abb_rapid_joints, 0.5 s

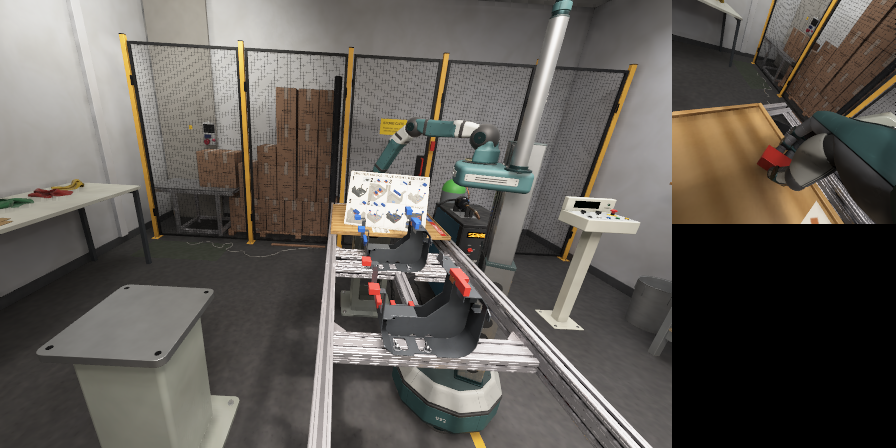R joints 24 79 69 -7 18, 695 -257 43, 13 15 -98, 78 -63 0, 18, tips 15 31 124, 21 63 125, 4 64 125. Torso joints 937. Base. Camera 175 1394 517, 34 -88 -34, -92 -38 5
MoveAbsJ [24.1,78.9,69.0,-6.7,18.4], vmax, fine, tool0;
g_MoveTo 17.8;
Set_thumb [15.1,30.9,124.4];
Set_index [20.9,63.3,125.4];
Set_middle [3.8,64.0,125.2];
Set_torso [936.7];
Set_base [0.0,0.0,0.0];

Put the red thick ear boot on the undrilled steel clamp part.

MoveAbsJ [24.1,61.1,81.3,-1.1,18.5], vmax, fine, tool0;
g_MoveTo 3.0;
Set_thumb [17.1,51.2,117.1];
Set_index [20.3,49.7,120.6];
Set_middle [3.9,56.1,122.2];
